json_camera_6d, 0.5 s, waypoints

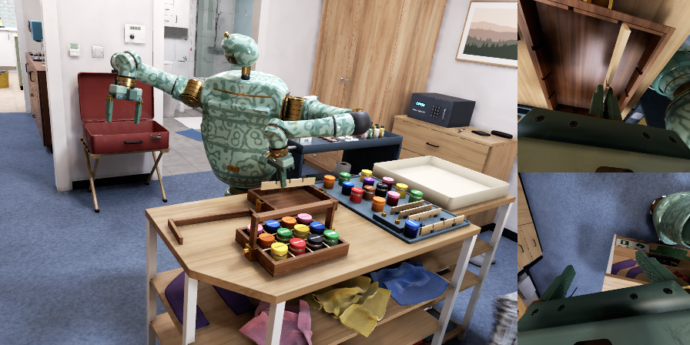R -501 -195 1453, -15 98 16, 57 -5 82, 110. L 88 40 1462, 12 87 47, -53 -34 77, 4. Base. Camera 617, 10 -93 -35
{"right": {"position": [-0.501, -0.195, 1.453], "rotation": [-0.811, -0.213, 0.545, 0.565, -0.047, 0.824], "gripper": 0.110}, "left": {"position": [0.088, 0.040, 1.462], "rotation": [-0.836, 0.345, -0.426, -0.534, -0.342, 0.773], "gripper": 0.004}, "base": [0.000, 0.000, 0.000]}

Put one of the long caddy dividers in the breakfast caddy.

{"right": {"position": [-0.501, -0.195, 1.453], "rotation": [-0.811, -0.213, 0.545, 0.565, -0.047, 0.823], "gripper": 0.110}, "left": {"position": [0.086, 0.052, 1.464], "rotation": [-0.836, 0.346, -0.426, -0.535, -0.342, 0.773], "gripper": 0.000}, "base": [0.000, 0.000, 0.000]}
